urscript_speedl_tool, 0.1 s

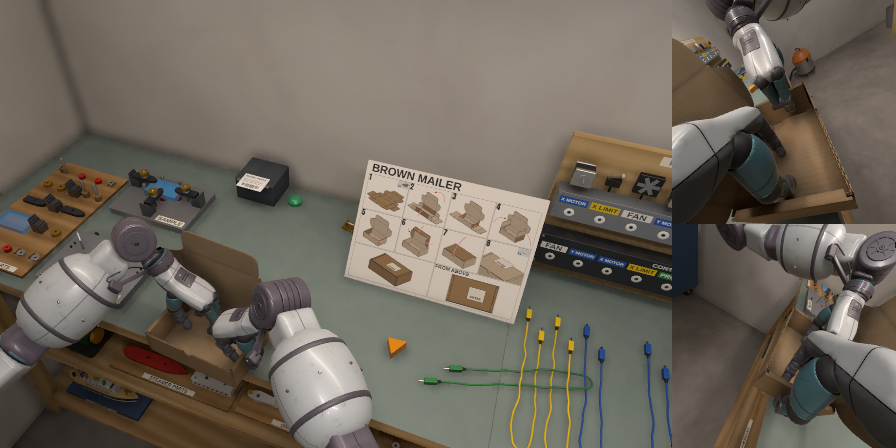R -162 969 633, 10 99 0, -88 9 46, 10, tips 22 38 152, 23 82 154, 9 54 89. L -277 986 728, 0 100 -1, -98 0 20, 19, tips 22 -31 152, 22 -87 154, 9 -54 91. Base. Camera 1009, 2 68 74, 100 -3 0

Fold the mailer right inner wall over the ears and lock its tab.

speedl(in_tool([-0.003, -0.002, -0.005, -0.10, -0.01, 0.00]), a=5) # right
rq_move(240) # right
set_thumb([0.000, 0.000, 0.000]) # right
set_index([0.000, 0.000, 0.000]) # right
set_middle([0.000, 0.000, 0.000]) # right
speedl(in_tool([0.000, 0.000, 0.000, 0.00, 0.00, 0.00]), a=5) # left
rq_move(207) # left
set_thumb([0.000, 0.000, 0.000]) # left
set_index([0.000, 0.000, 0.000]) # left
set_middle([0.000, 0.000, 0.000]) # left
set_base([0.000, 0.000, 0.00])
